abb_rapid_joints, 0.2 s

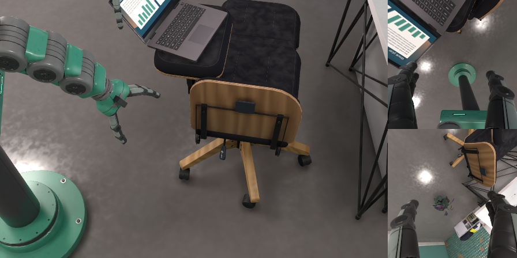R joints 8 2 4 26 1 13 -51, 617 -280 1065, 47 6 -88, 67 62 40, 126, tips 0 -75 145, 12 74 147, -12 74 147. L joints -2 8 1 19 -1 26 90, 606 204 1031, 1 0 -100, -3 -100 0, 126, tips 0 75 145, 12 -74 147, -12 -74 147. Camera 642 -997 1989, 10 57 -82, 98 -19 -1
T_ROB_R: MoveAbsJ [8.0,2.5,4.1,26.4,0.6,13.4,-50.8], vmax, fine, tool0;
T_ROB_R: g_MoveTo 126.1;
T_ROB_R: Set_thumb [0.0,-75.1,145.5];
T_ROB_R: Set_index [11.5,73.8,146.7];
T_ROB_R: Set_middle [-11.5,73.8,146.7];
T_ROB_L: MoveAbsJ [-2.0,8.2,0.8,19.0,-1.5,26.4,90.0], vmax, fine, tool0;
T_ROB_L: g_MoveTo 126.1;
T_ROB_L: Set_thumb [0.0,75.2,145.4];
T_ROB_L: Set_index [11.5,-74.1,146.5];
T_ROB_L: Set_middle [-11.5,-74.1,146.5];

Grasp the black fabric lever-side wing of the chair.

T_ROB_R: MoveAbsJ [6.7,1.9,1.7,29.6,8.3,5.7,-38.6], vmax, fine, tool0;
T_ROB_R: Set_thumb [0.0,-74.9,145.6];
T_ROB_R: Set_index [11.5,73.6,146.8];
T_ROB_R: Set_middle [-11.5,73.6,146.8];
T_ROB_L: MoveAbsJ [1.1,8.0,1.4,18.8,-2.6,27.0,90.1], vmax, fine, tool0;
